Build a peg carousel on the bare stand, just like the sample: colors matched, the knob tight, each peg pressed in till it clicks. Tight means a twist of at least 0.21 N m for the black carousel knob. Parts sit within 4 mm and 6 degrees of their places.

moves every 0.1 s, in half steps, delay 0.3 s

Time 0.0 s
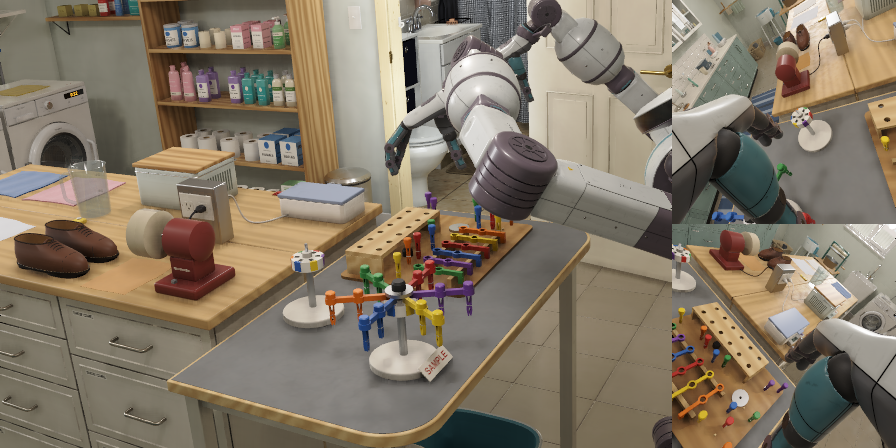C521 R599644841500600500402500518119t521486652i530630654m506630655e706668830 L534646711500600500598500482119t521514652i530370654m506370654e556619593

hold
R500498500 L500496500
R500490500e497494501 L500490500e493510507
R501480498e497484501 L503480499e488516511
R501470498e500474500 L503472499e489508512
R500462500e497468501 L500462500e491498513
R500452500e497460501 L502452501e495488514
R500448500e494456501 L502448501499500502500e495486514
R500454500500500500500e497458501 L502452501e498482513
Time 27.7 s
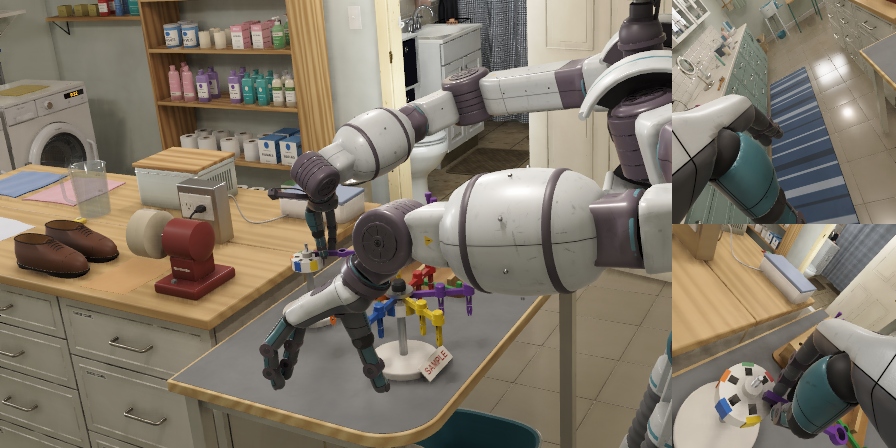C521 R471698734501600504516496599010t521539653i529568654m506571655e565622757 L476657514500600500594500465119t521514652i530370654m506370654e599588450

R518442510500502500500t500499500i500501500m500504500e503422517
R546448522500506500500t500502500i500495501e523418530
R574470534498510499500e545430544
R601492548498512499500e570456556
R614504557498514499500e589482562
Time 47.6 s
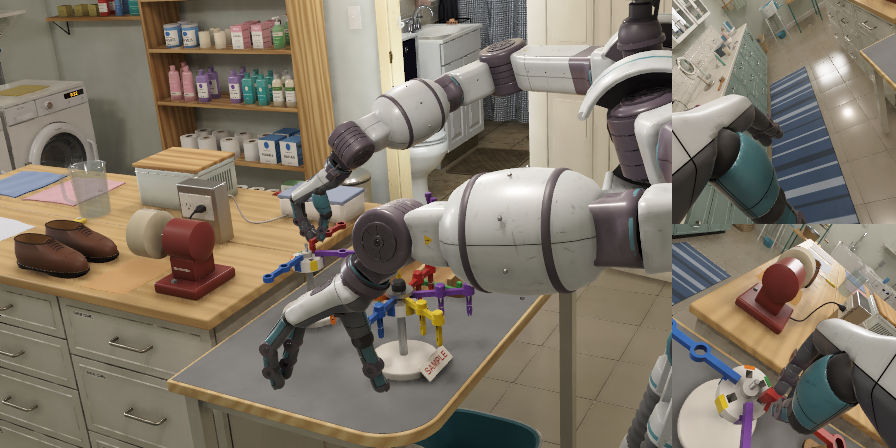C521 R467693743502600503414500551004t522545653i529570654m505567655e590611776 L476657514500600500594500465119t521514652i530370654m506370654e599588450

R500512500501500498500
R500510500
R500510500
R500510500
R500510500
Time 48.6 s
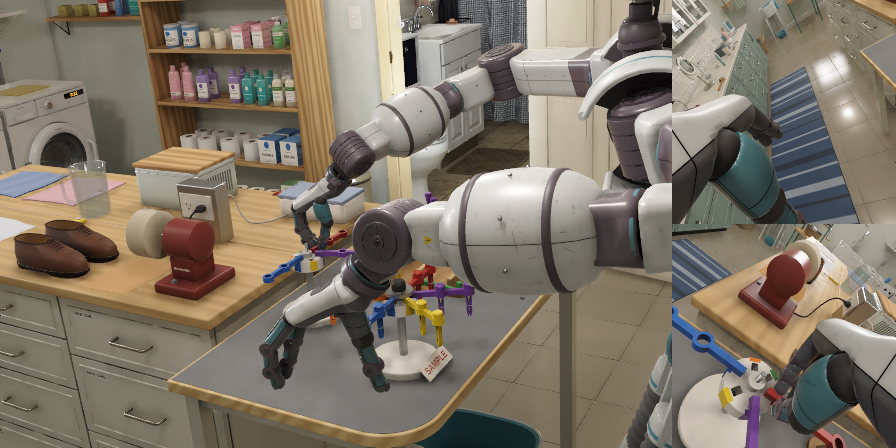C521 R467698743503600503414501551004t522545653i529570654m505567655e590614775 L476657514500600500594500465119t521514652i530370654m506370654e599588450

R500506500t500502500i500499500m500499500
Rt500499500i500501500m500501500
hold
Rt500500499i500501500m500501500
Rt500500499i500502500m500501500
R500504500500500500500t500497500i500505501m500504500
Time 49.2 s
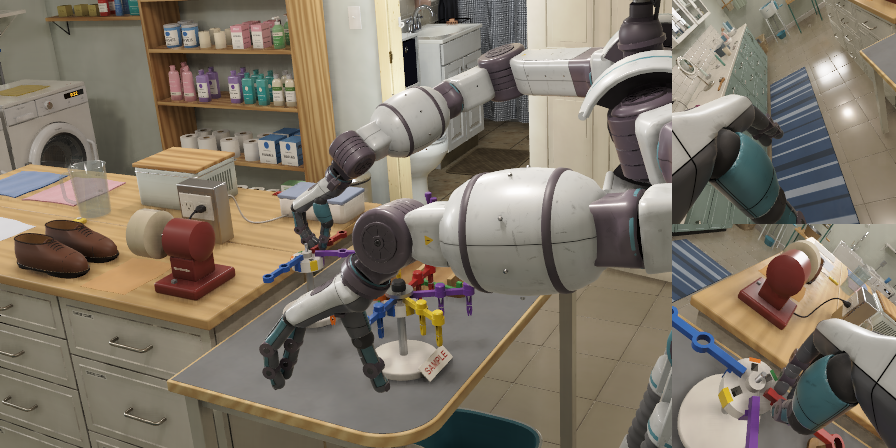C521 R467698743503600503414501551007t521542653i529571654m505569655e590614775 L476657514500600500594500465119t521514652i530370654m506370654e599588450

R500502500t500492500i500511500m500510499
R500490500t500488500i501517501m500513499
R502476501i501520501m500512500e502482504
R509454504500504500500t500496500i501510500e509472508
R524442512500510500500i500499500e521470512
R552452527500520500500i500495500e544478521
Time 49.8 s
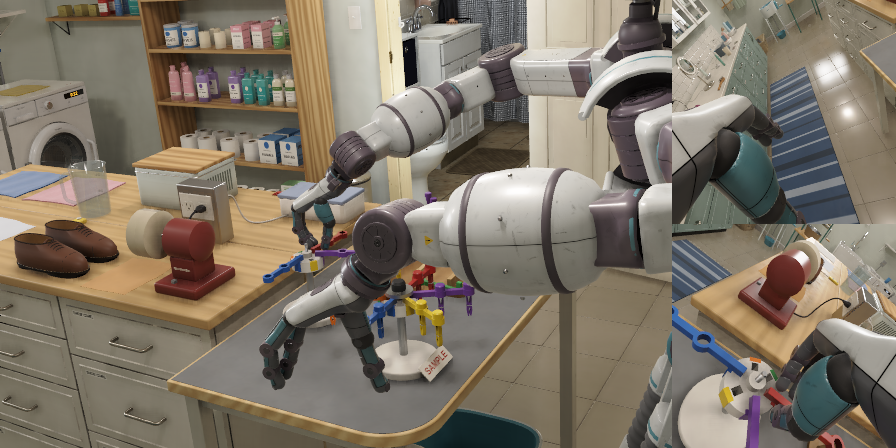C521 R467698743502600503414501551024t521535653i529580654m505578654e590614775 L476657514500600500594500465119t521514652i530370654m506370654e599588450

R580470543502532501500e562486526
R609498556500544500500i500498500e579498530
R621508564499550502500e587502529
R625520565500552500500e589506526
R624530564500550500500e583508521
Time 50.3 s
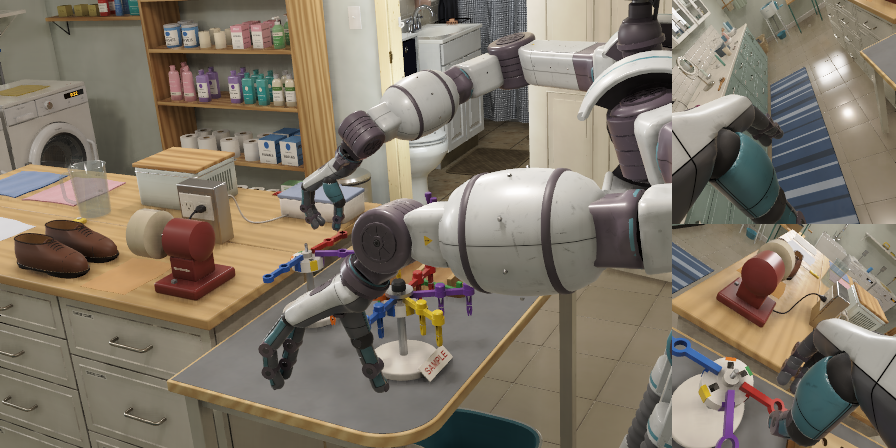C521 R476687748502600503421499562034t521531653i530586654m505585655e598608779 L476658514500600500594500465119t521514652i530370654m506370654e599588450

R622538563501550498500e581510517
R622548563501550498500e579512513
R620550562500550500500e576510509
R622554563500550500500
R622554563498550499500
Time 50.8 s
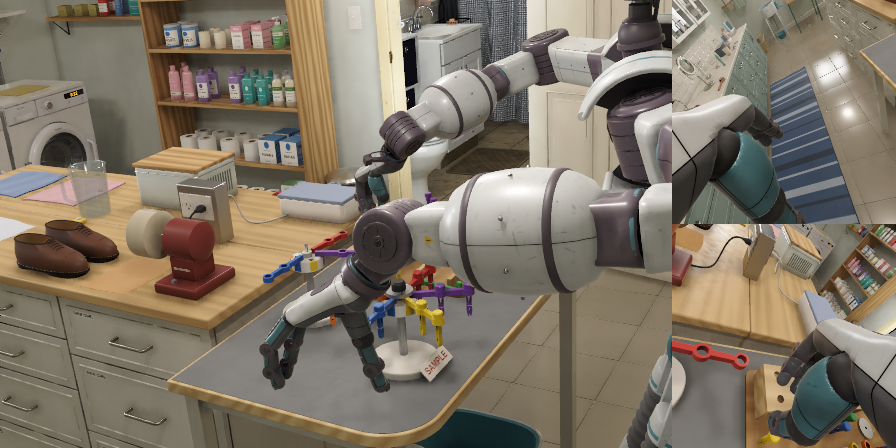C521 R507692764501600502455499589034t521531653i530585654m505585655e621610786 L476658514500600500594500465119t521514652i530370654m506370654e599588450

R620550562499548497500
R620550562499548497500
R619552563500550500500
R619552563500550500500e563494497
R619550561500550500500
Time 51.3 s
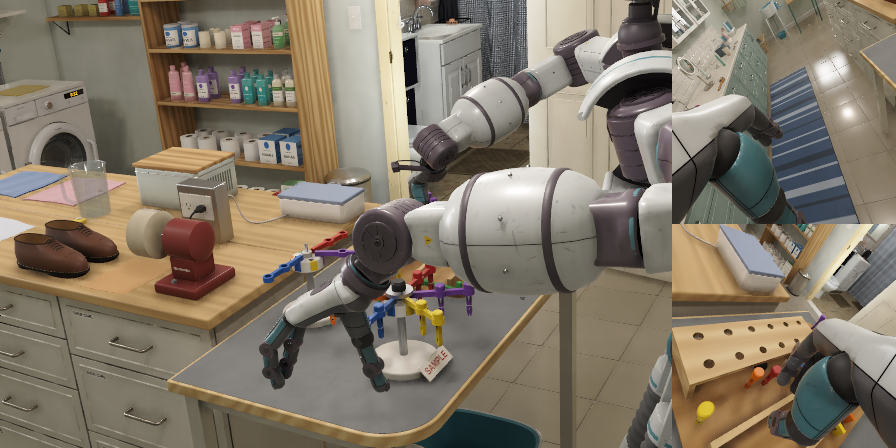C521 R538704779500600501496499600034t521531653i530585654m505585655e641612787 L476657514499600500594500465119t521514652i530370654m506370654e599588450

R613548559500546500500
R606546554499542497500
R582536543499534497500
R554524528500522500500
R525512513500510500500
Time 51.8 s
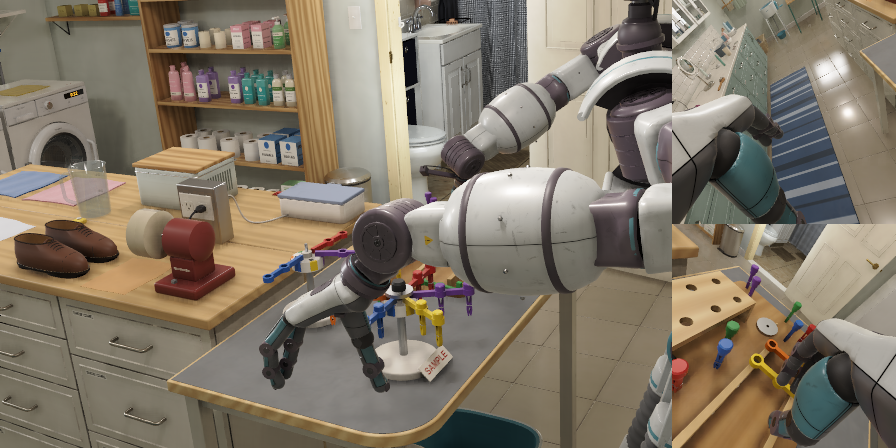C521 R568717795499600500539500592034t521531653i530585654m505585655e658611787 L476657514500600500594500465119t521514652i530370654m506370654e599588450

hold
hold
hold
R499516502501502498500m501498500
R498530503t500504500i500496500m501495500
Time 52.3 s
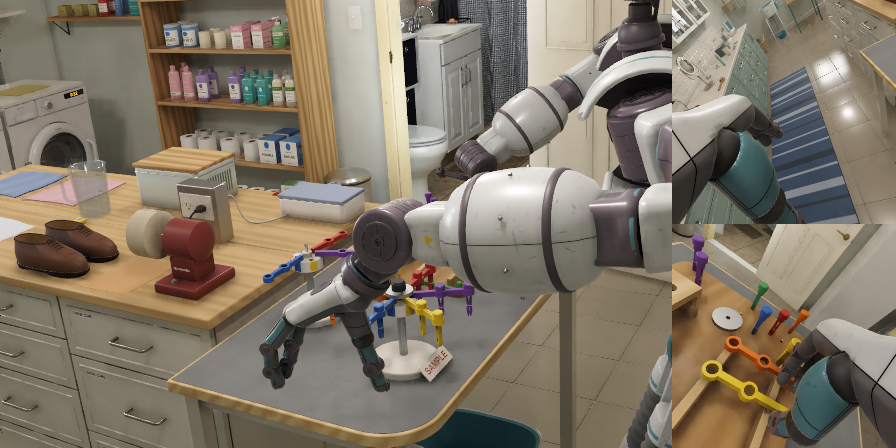C521 R580723801499600500554501584034t521531653i530585654m505585655e664611786 L476657514500600500594500465119t521514652i530370654m506370654e599588450

R499534502m500495500
R499524502i500496500m500495500
R500512500t500503500i500496500m500495500
Ri500496501m500495500
Rt500503500i500496500m500495499
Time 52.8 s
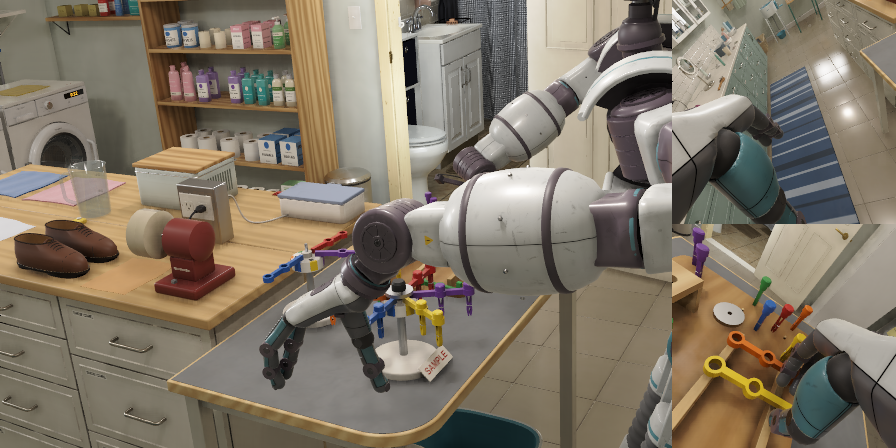C521 R580727802500600500555500584028t521533653i530582654m506581655e661613786 L476657514500600500594500465119t521514652i530370654m506370654e599588450

Rt500503500i500495500m500495500
Rt500503500i500494500m500495500
Rt500504500i500495500m500496500
Rt500504500i500494500m500495500
R500502500t500504500i500494500m500495500
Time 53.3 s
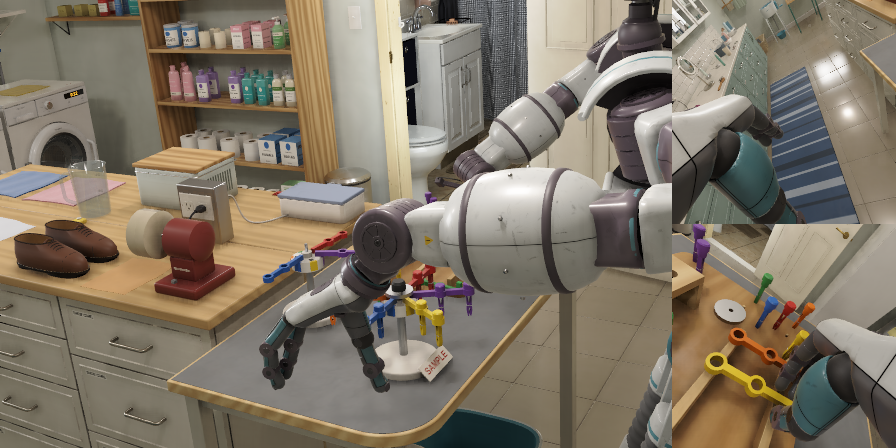C521 R580729802500600500555500584018t521537653i530577655m506574654e660613786 L476657514500600500594500465119t521514652i530370654m506370654e599588450

Rt500504500i500494500m500495500
R502500501i500497499m500499499
R502490501t501513496i500492496m500497498
R500474500t502522492i499487494m500494496
R499448502t503524491i499485494m501493496
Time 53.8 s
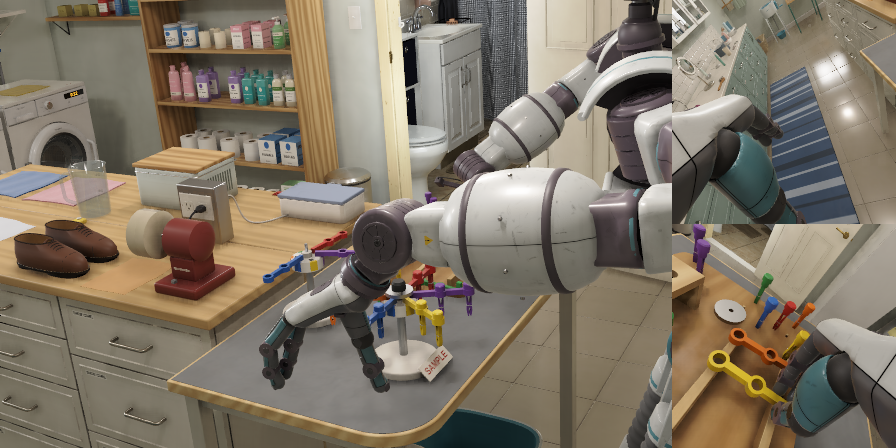C521 R580728802500600500555500584007t522540653i530569655m506567655e660613786 L476657514500600500594500465119t521514652i530370654m506370654e599588450

R498430499500498500500t502524492i499484494m501491496
R487420491500492500500
R470426479498482499500
R444438461499464497500
R418450443500446500500e478494504
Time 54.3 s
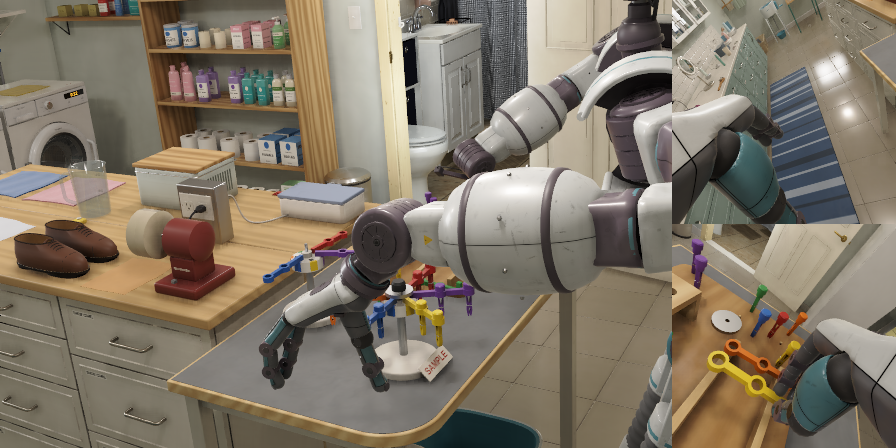C521 R580719802500600501554500584004t522543653i529568655m506567654e664610786 L476657514500600500594500465119t521514652i530370654m506370654e599588450

R401460429500436500500
R395462427500432500500
R393466423498430499500
R392462425499430502500
R392462425498430503500e459496506
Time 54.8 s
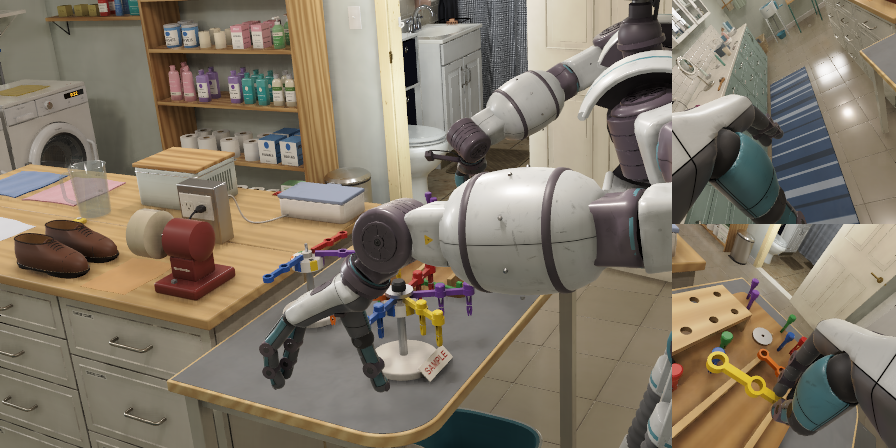C521 R565704791500600501522499598004t521543653i529568655m506567654e662608786 L476657514500600500594500465119t521514652i530370654m506370654e599588450

R392464425498428503500e453494504
R393464423499428502500e451494505
R393464423499430502500e447496502
R393466423497430501500e443496502
R390470424496428502500e438496498
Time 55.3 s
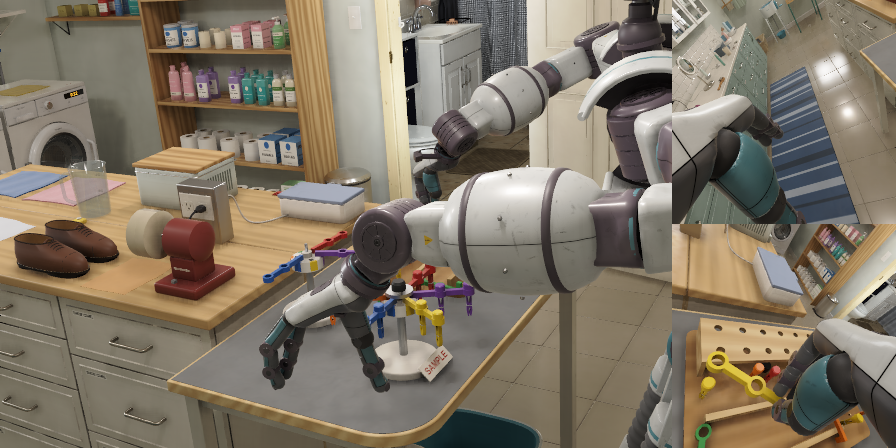C521 R537695771501600501461500592004t521543653i529568655m506567654e650608788 L476657514500600500594500465119t521514652i530370654m506370654e599588450

R390478424496428502500e429496497
R388478422498428503500e423494495
R388482422498426503500e416494491
R387482421496426502500e408494485
R388482422496428502500e400490479
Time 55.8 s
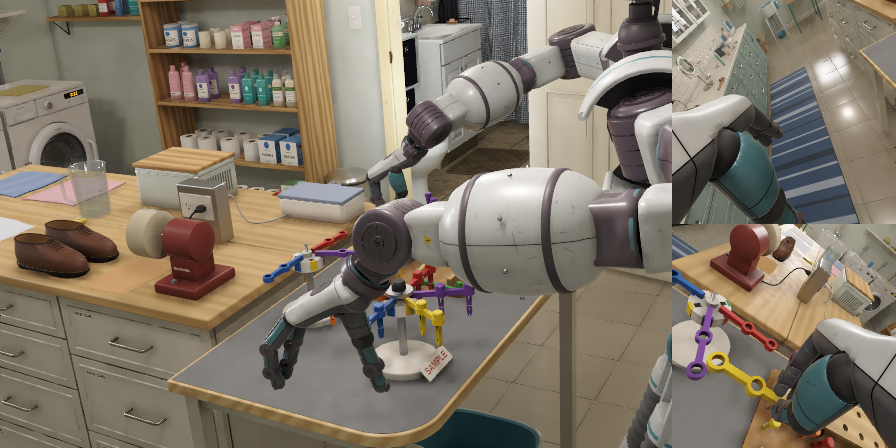C521 R510687752502600501414501552004t521543653i529568655m506567654e633607787 L476657514500600500594500465119t521514652i530370654m506370654e599588450

R391490422496430502500e392492474
R395504427496432502500
R404516435496438502500
R427524451496454502500
R452524467499472502500
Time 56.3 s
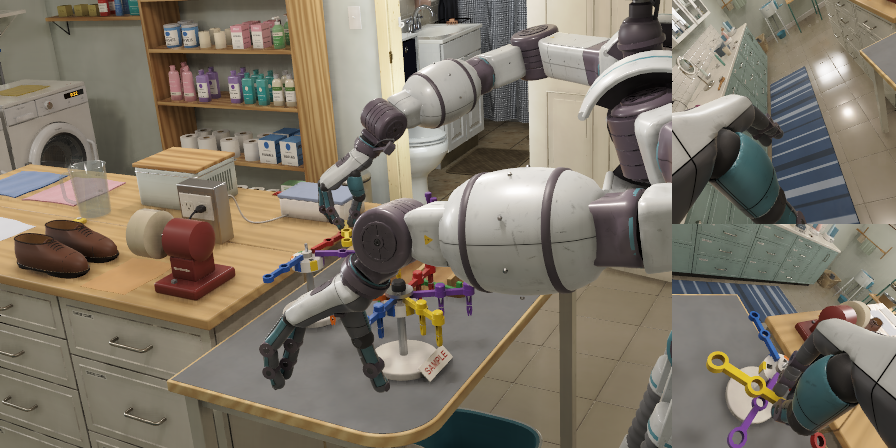C521 R482683732501600501400502490004t521543653i529568655m506567654e608605783 L476658514500600500594500465119t521514652i530370654m506370654e599588450

R479514485499486502500
hold
R502502501
hold
hold
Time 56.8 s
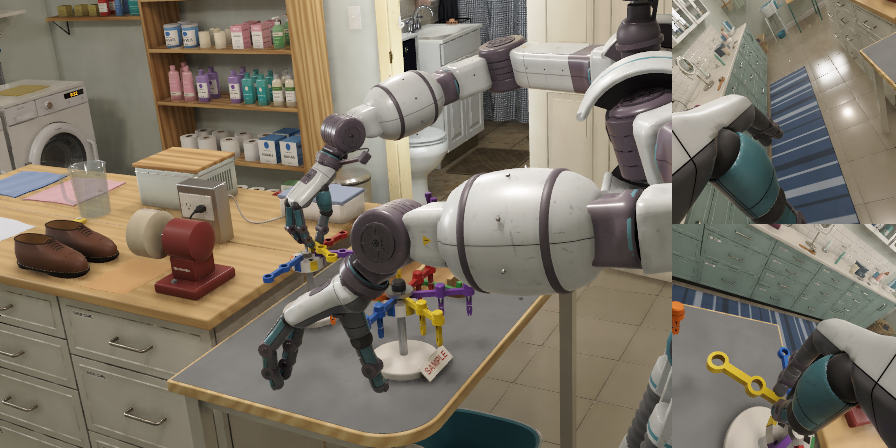C521 R466687720501600501410501456004t521543653i529568655m506567654e590609776 L475658514500600500594500465119t521514652i530370654m506370654e599588450

hold
hold
R499500502
hold
hold
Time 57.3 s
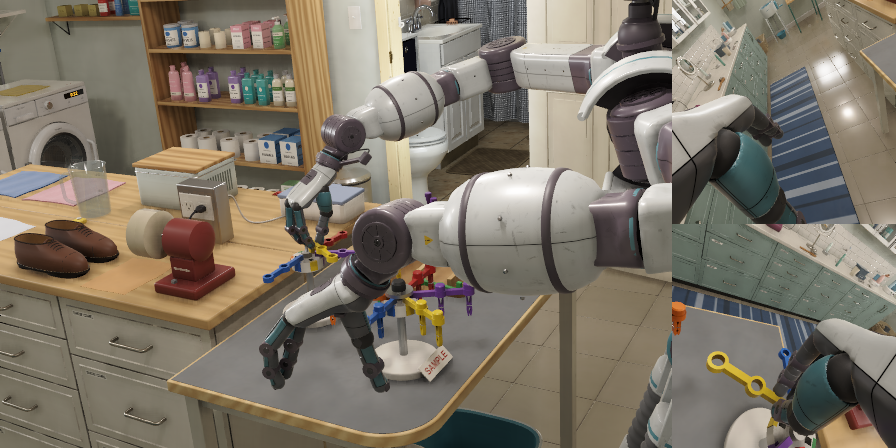C521 R466687720501600500410501455004t521543653i529568655m506567654e590609776 L476657514500600500594500465119t521514652i530370654m506370654e599588450

hold
R497504505
R494510508499502497500
R494516513501502496500
R494518513502502494500
R496518509502502497500e491498496
R498514503
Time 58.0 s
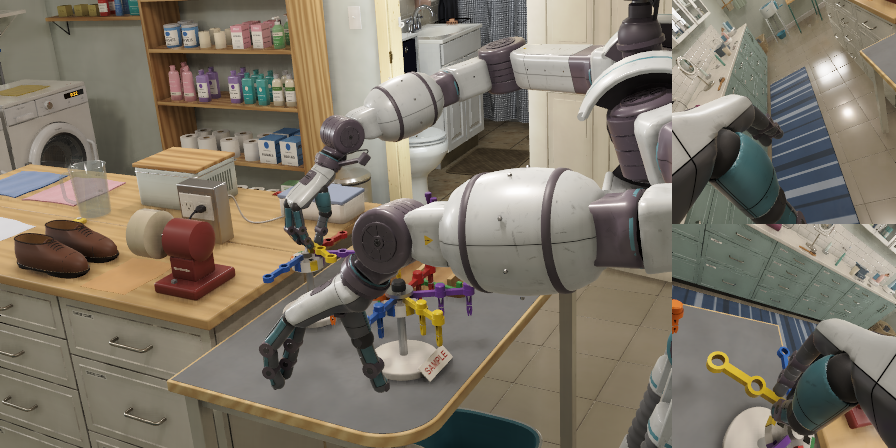C521 R465688722501600500410501456004t521543653i529568655m506567654e590610775 L476657514500600500594500465119t521514652i530370654m506370654e599588450

hold
hold
hold
hold
hold
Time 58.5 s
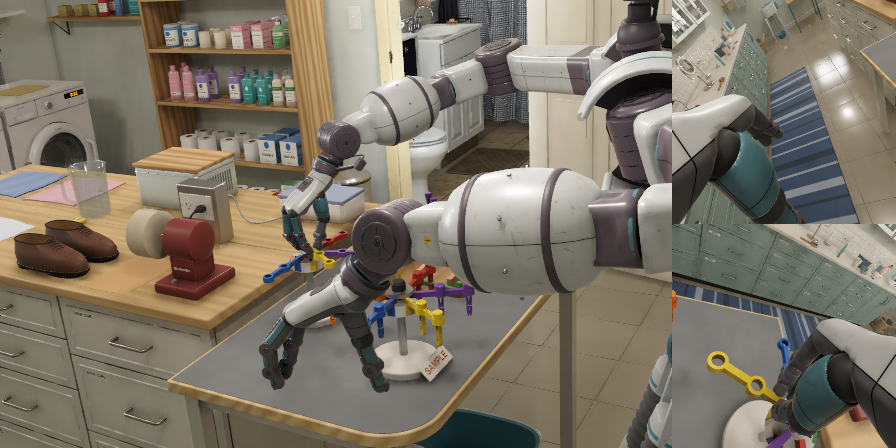C521 R464692724503600501410504457004t521543653i529568655m506567654e588610774 L476657514500600500594500465119t521514652i530370654m506370654e599588450

R501500498
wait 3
R500502500
R500504500
R500506500
R500508500
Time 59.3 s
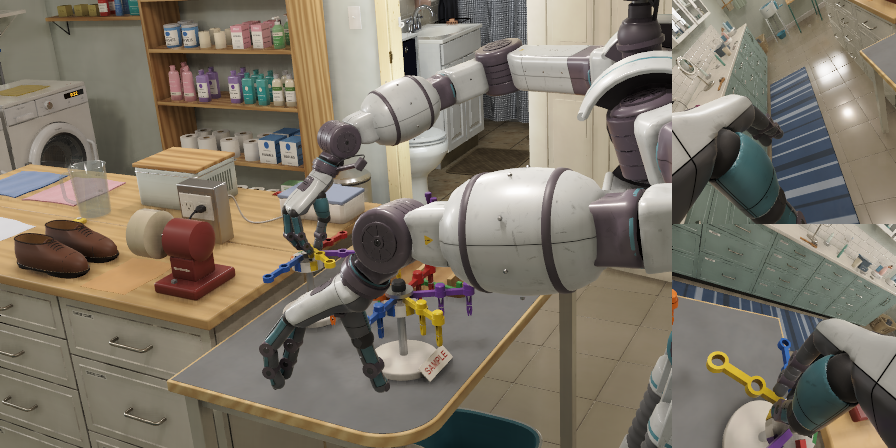C521 R464692723503600501410504457004t521543653i529568655m506567654e588610774 L476657514500600500594500465119t521514652i530370654m506370654e599588450

R500510500
R500510500
R500510500
R500512500
R500512500
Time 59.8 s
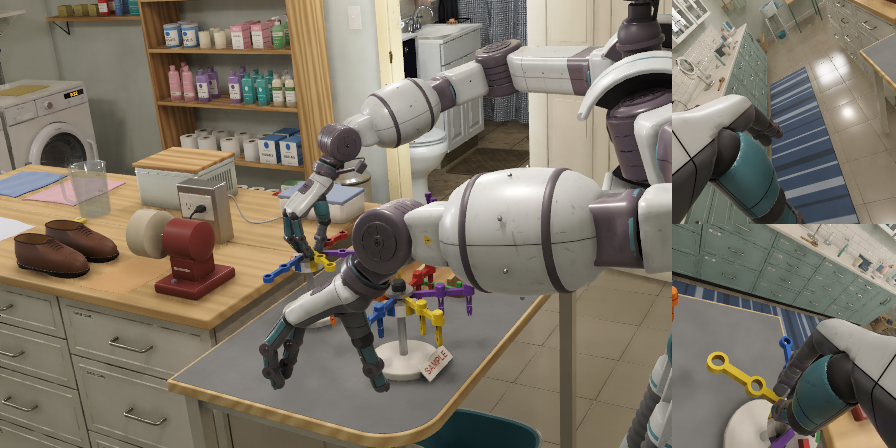C521 R464694723503600501410504457004t521543653i529568655m506567654e588611774 L476657514500600500594500465119t521514652i530370654m506370654e599588450

R500512500
R500512500
R500512500
R500510500
R500506500
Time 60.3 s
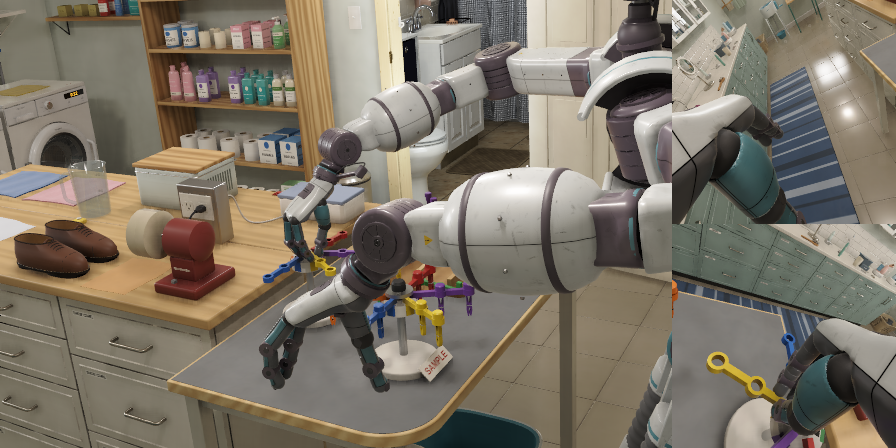C521 R464697723503600501410504457004t521543653i529568655m506567654e587612774 L476657514500600500594500465119t521514652i530370654m506370654e599588450

R500504500
hold
hold
R500504500t501512496i500492497m500496498
Rt501500500i500499500m500499500
Rt500499500i500501500m500501500
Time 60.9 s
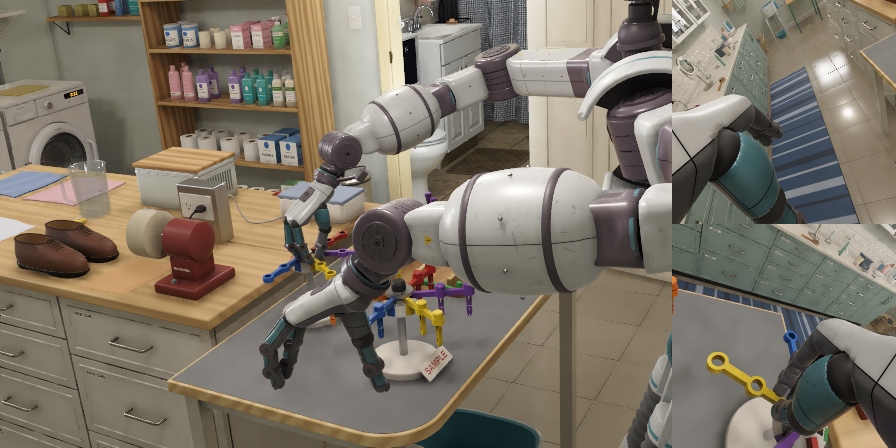C521 R464698723503600501410504457004t521543653i529568655m506567654e587614774 L476657514500600500594500465119t521514652i530370654m506370654e599588450

hold
Rt500500499i500501500m500502500
Ri500501500
Rt500496500i500506500m500507501
Rt500492500i500511499m500513500
R500494500t500489500i500513500m500515500
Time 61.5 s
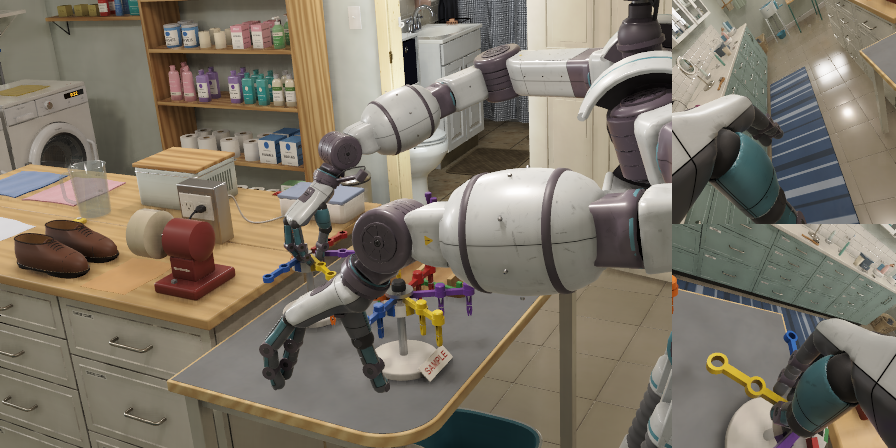C521 R464698723503600501410504457008t522540653i529569655m506568654e587614774 L476657514500600500594500465119t521514652i530370654m506370654e599588450

R500482500t500490500i500512500m500519500
R499462502t500490500i501511500m500521500e503478502
R500448500t500490501i501510500m500513501e504470505
R500448500t500489500i500511500m500508501
R503468499t500492500i500509500
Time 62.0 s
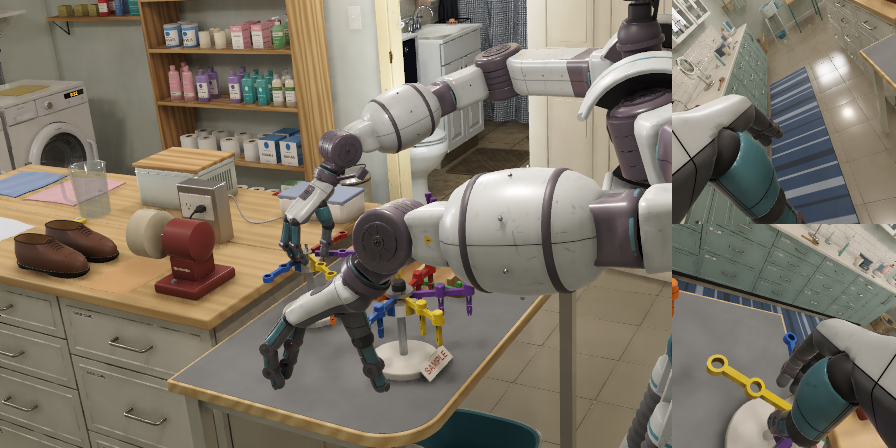C521 R465696723503600501410504457036t521529653i529585655m506587653e587613774 L476657514500600500594500465119t521514652i530370654m506370654e599588450

R500480500t500496500
Rt500499500i500502500
Rt500501500
hold
hold
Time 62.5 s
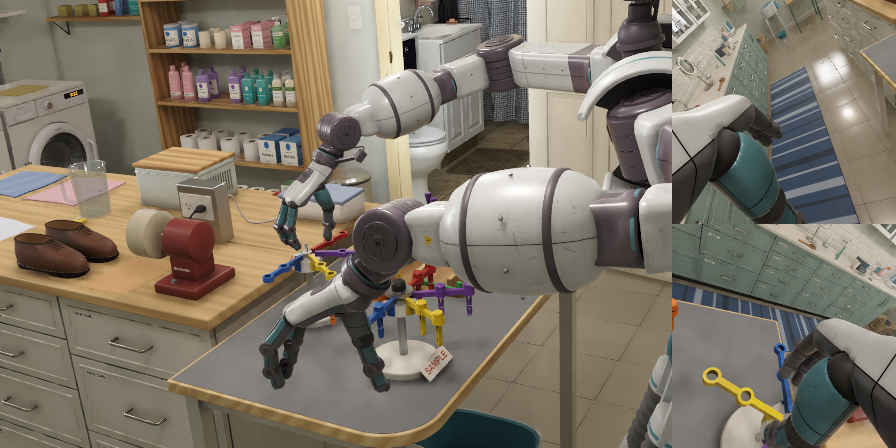C521 R465687723503600501410504457061t521517653i530598655m506598654e589608775 L476657514500600500594500465119t521514652i530370654m506370654e599588450

hold
Rt500499500i500502500
Rt500493501i498509501m500489496
Rt500482501i495520501m501468476
Rt501477500i493526498m502460453
Rt501478498i494518498m502472448
Rt500485497i496511497m502489465
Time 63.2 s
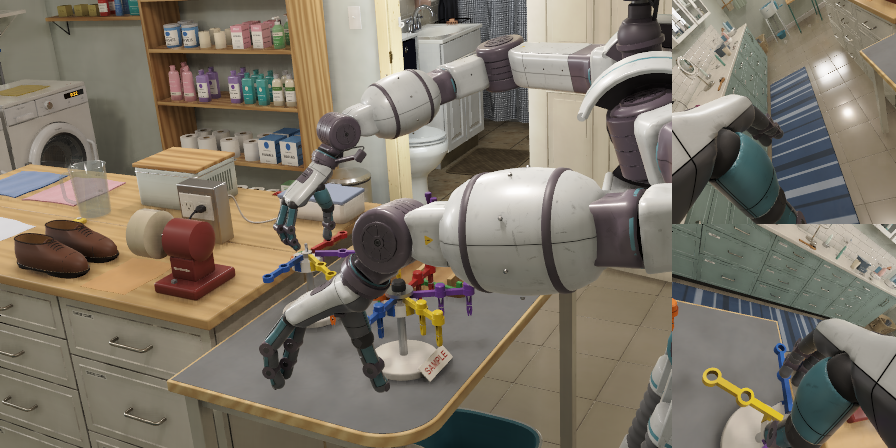C521 R465687723503600501410504457062t521516653i529601655m506595654e588608775 L476657514500600500594500465119t521514652i530370654m506370654e599588450

Rm501498487
Rm500499495
Ri500504499
Rt500499500
hold
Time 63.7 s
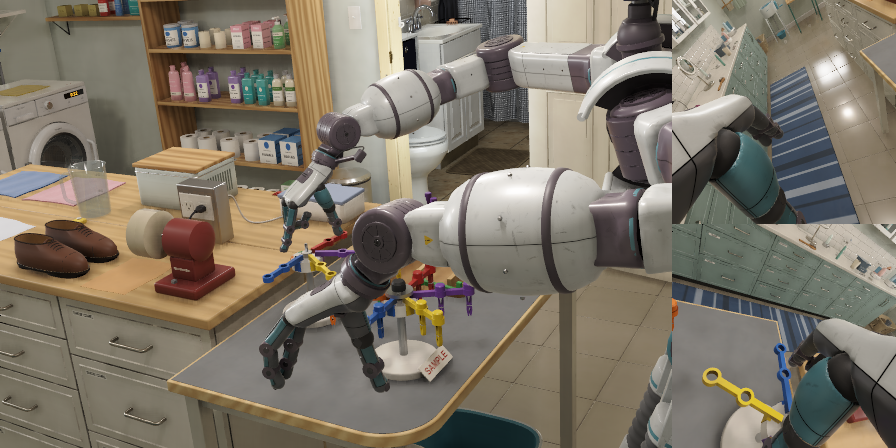C521 R465687723503600501410504457082t521488652i521625654m509555595e588608775 L476657514500600500594500465119t521514652i530370654m506370654e599588450

hold
hold
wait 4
Re506528499
Re508550498
Re511560498
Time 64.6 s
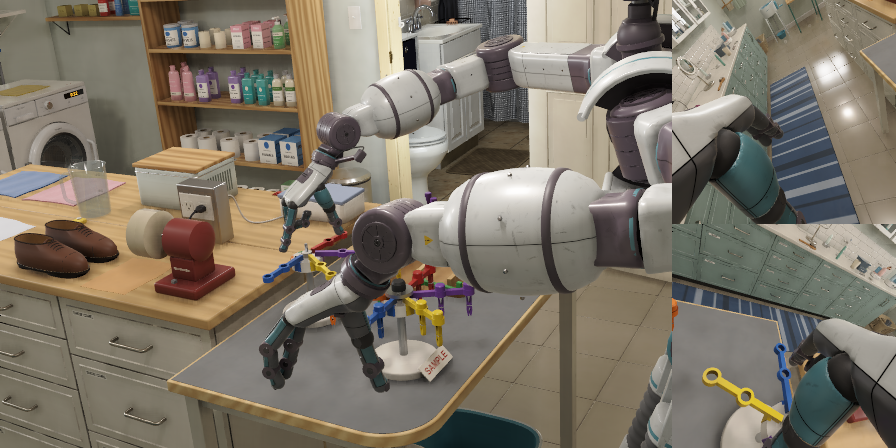C521 R465687723503600501410504457085t521486651i521628653m508554593e588608775 L476657514500600500594500465119t521514652i530370654m506370654e599588450

Re509558497
Re509556494
Re507556490
Re505558489
Re505558486
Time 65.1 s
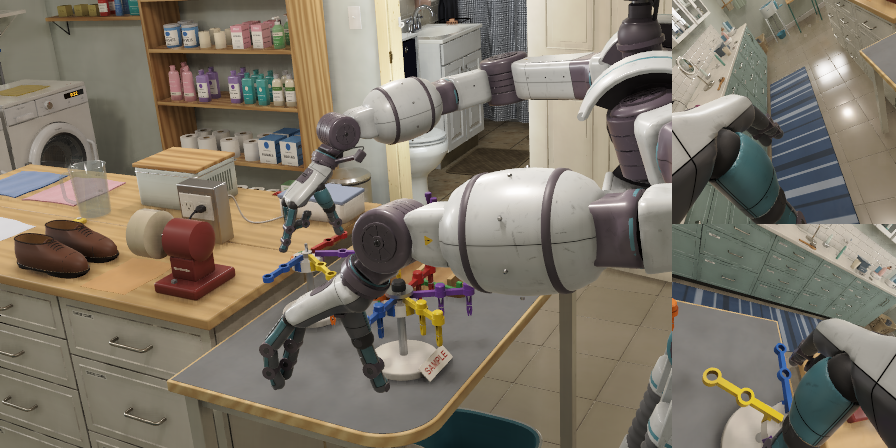C521 R465687723504600501410504457085t521486651i521628653m508554593e590619775 L476657514500600500594500465119t521514652i530370654m506370654e599588450

Re505558486
Re504556483
Re502560480
R500502500500500500500e502560477
Re500558476
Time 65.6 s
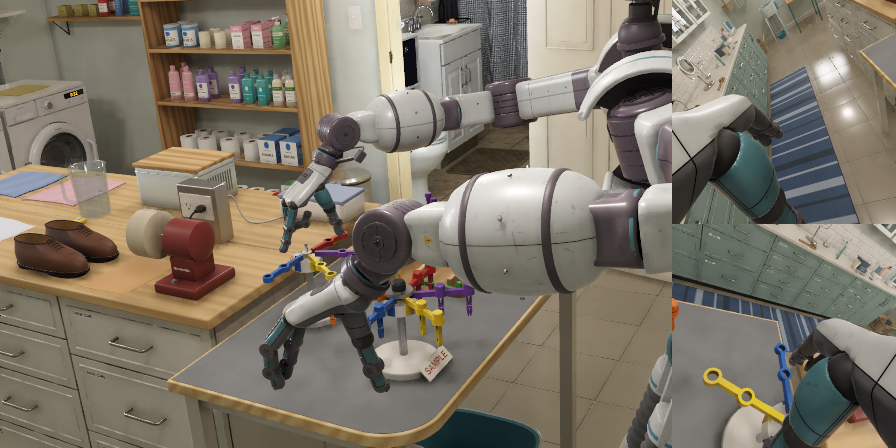C521 R464687723503600501410504457085t521486651i521628653m508554593e592633772 L476657514500600500594500465119t521514652i530370654m506370654e599588450

Re498558472
Re496558471
Re496556468
Re493558464
R500500500e491558460
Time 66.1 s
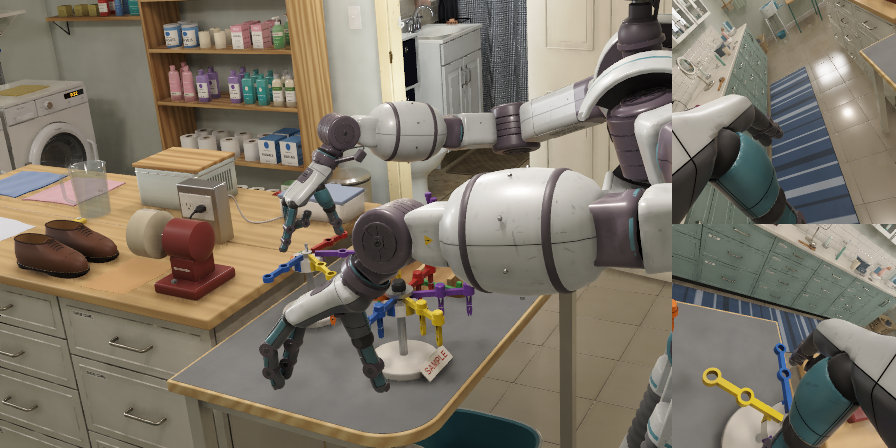C521 R465687723503600501410503457085t521486651i521628653m508554593e592649766 L476657514500600500594500465119t521514652i530370654m506370654e599588450

Re491556457
Re489556453
Re487552449
R500500500e485552448
R500500500e483548444
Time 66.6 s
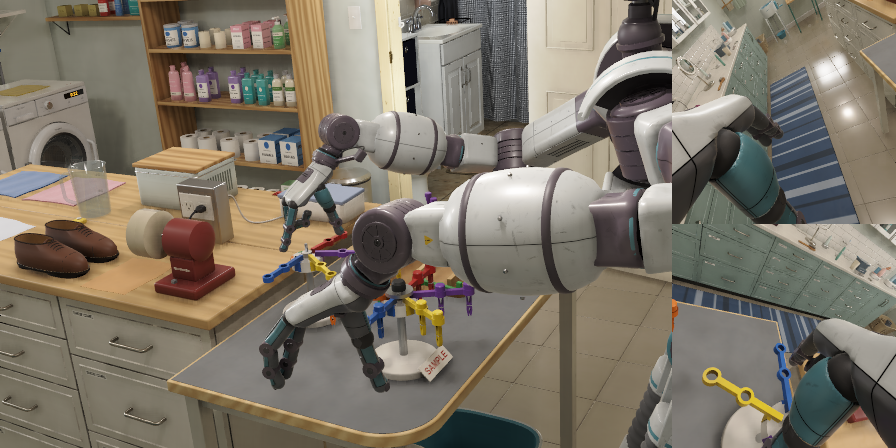C521 R465687723503600501410503457085t521486651i521628653m508554593e591663756 L476657514500600500594500465119t521514652i530370654m506370654e599588450

Re481548443
R498496499t500508502i500498501e478540444
R500488500t500511502i500495502e481520465
R498470499t500513501i500492501
R499446502t500512500i500490501
